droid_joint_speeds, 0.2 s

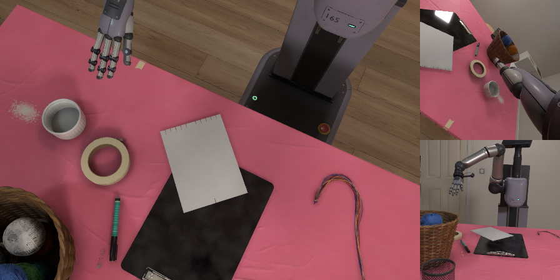R joints 157 -8 -55 116 -109 53 88, 407 -369 195, 0 0 -100, 100 0 0, 22, tips 47 87 64, 22 117 86, 3 126 89, -15 122 82. Torso joints 623. Camera 702 -44 838, -28 -13 -95, -44 90 1

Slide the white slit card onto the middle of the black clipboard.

[0.25, 0.02, 0.40, 0.19, -0.10, -0.40, 0.11, 0.72, 0.000, 0.001, -0.006, 0.002, 0.006, -0.008, 0.000, 0.011, -0.011, 0.000, 0.000, 0.000, 0.000]
